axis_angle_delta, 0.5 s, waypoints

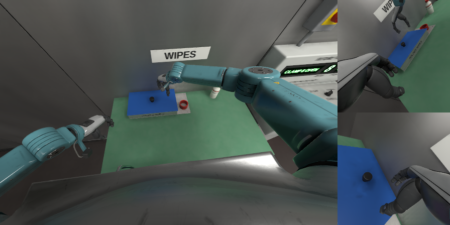R 581 -39 145, 2 -1 -100, 89 45 1, 69, tips 15 5 125, 24 89 126, 7 89 126. L 332 250 178, 9 -3 -100, -93 35 -9, 40, tips 15 -19 124, 24 -75 125, 7 -75 125. Base. Head -7 58. Camera 94 -9 667, 52 -6 -85, -12 -99 0

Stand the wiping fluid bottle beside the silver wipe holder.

right position: 1.4 -19.5 1.4; rotation: 0.02 0.03 -1.00 22.4; gripper: 7.3; thumb: 0.0 -0.2 0.0; index: 0.0 0.2 0.0; middle: 0.0 0.3 0.0
left position: 0.0 0.0 0.0; gripper: 4.1; thumb: 0.0 0.0 0.0; index: 0.0 0.0 0.0; middle: 0.0 0.0 0.0
base: 0.0 0.0 0.0
head: 0.2 0.0
